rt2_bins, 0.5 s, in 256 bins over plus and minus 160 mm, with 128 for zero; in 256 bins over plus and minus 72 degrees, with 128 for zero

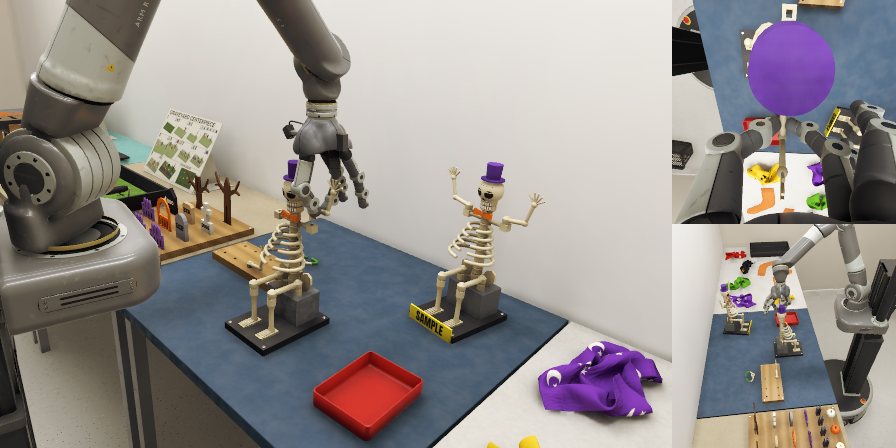R 511 34 302, 1 -4 -100, 98 18 0, 3, tips 0 -16 175, 30 95 176, 0 11 177, -30 95 176. Base. Camera -13 -755 636, 54 76 -37, 82 -56 5

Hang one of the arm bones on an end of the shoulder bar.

0 128 128 125 130 126 130 255 128 128 128 128 128 128 128 128 128 128 128 128 128 128 128
